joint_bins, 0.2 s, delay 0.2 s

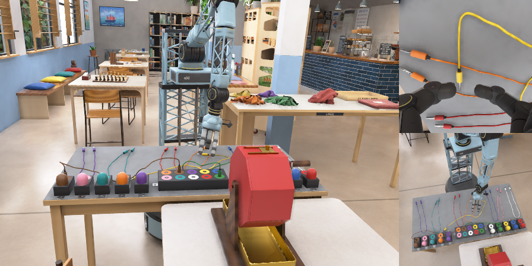R joints -6 51 -7 123 -22 9 43, 558 -43 57, -3 -15 -99, 94 -34 2, 29, tips 0 -28 158, 30 124 157, 0 25 160, -30 125 157. Torso joints 640. Base. Camera 1984 -549 614, -91 29 -31, 30 95 4

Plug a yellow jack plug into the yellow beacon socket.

128 128 128 128 128 128 128 48 128 128 128 128 128 128 128 128 128 128 128 128 128 128 128 128
